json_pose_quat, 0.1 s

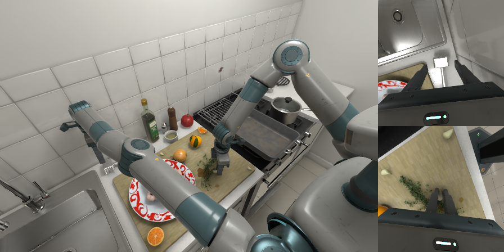R 452 54 34, 0 0 -100, -88 47 0, 17. L 791 528 125, 0 8 -100, 100 -2 0, 88. Base. Camera 79 406 788, 66 -35 -67, -50 -86 -4
{"right": {"position": [0.452, 0.054, 0.034], "rotation": [0.001, -0.515, 0.857, 0.001], "gripper": 0.017}, "left": {"position": [0.791, 0.528, 0.125], "rotation": [0.027, -0.715, -0.699, -0.027], "gripper": 0.088}, "base": [0.000, 0.000, 0.000]}

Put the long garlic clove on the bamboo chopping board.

{"right": {"position": [0.452, 0.054, 0.033], "gripper": 0.013}}
